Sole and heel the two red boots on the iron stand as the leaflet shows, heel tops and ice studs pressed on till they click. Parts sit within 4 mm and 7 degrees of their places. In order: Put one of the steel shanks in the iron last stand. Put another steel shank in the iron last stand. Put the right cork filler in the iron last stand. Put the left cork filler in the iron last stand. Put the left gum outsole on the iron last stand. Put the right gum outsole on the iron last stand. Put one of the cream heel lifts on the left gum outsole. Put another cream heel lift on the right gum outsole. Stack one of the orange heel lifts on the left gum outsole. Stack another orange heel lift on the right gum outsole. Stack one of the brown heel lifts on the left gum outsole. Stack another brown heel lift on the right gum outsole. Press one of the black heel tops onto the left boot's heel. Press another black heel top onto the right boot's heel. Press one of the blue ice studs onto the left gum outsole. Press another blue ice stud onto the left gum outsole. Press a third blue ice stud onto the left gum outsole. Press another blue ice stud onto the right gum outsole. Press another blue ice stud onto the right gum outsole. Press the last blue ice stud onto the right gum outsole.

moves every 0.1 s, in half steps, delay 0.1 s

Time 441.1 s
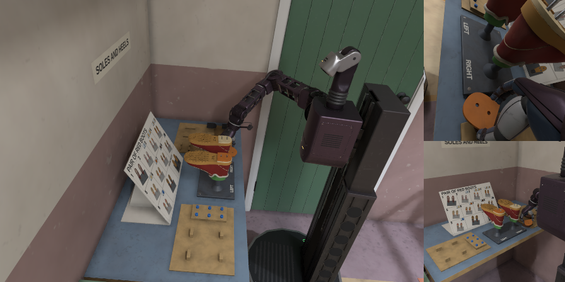C534 R536715554515597519427523436049t513507604i520569605m506569605r492534548l482534544e593640599

R503408497492476500500e524462508
R502406496490476498500
R500406494490476498500
R502406496490474498500
R500406494490474498500
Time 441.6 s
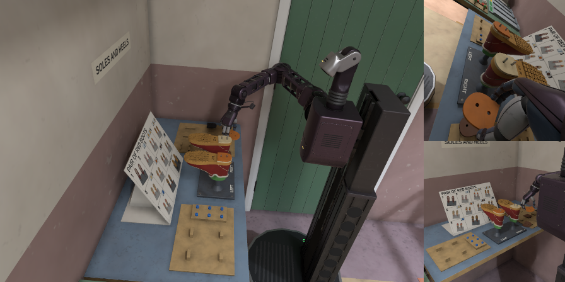C534 R536689554511599513443517419049t513507604i520569605m506569605r492534548l482534544e599631601

R496404493490476498500
R491410487492476497500e479474489
R477430469490474495500e456472478
R460456450490476495500
R449494438492476497500
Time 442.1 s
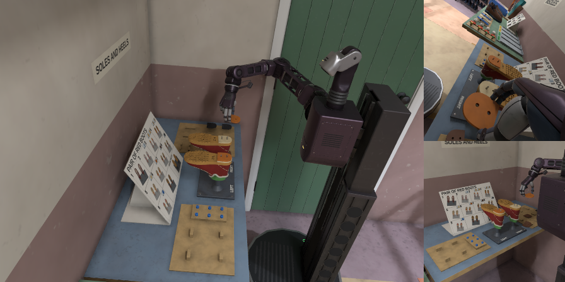C534 R532667549511599506465510407049t513507604i520569605m506569605r492534548l482534544e595623599

R446526435492476497500
R446540435492476497500
R450542440492476497500
R461536452493480495500e443526452
R475526466494486497500
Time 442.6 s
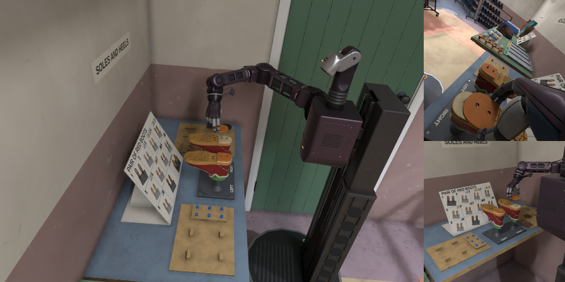C534 R518673533514599501487503401049t513507604i520569605m506569605r492534548l482534544e573627586

R489514483497492500500
R499504493
hold
hold
hold
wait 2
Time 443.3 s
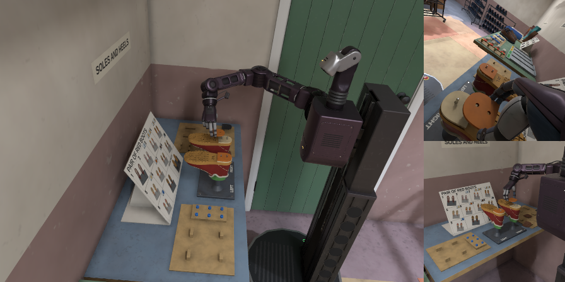C534 R515676530515599500492501400049t513507604i520569605m506569605r492534548l482534544e568629581

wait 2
R517498498
R531496496
R541498495
R541504495
R528512496
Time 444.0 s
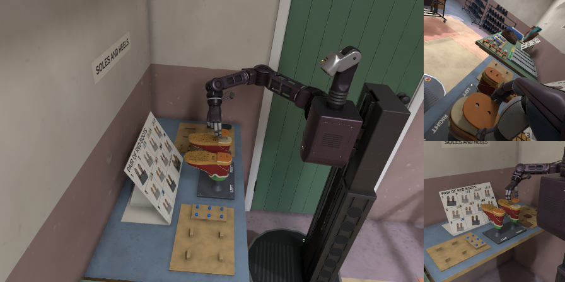C534 R521675530514599500492501400049t513507604i520569605m506569605r492534548l482534544e571628584

R511520498
R503518497
R502512496
R503510497
R503510497
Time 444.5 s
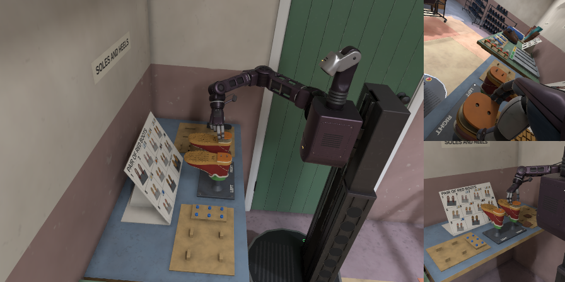C534 R524679530515599500492501400049t513507604i520569605m506569605r492534548l482534544e573630586

R503512497499500501500e501504501
R503512497
hold
hold
hold
R503504497
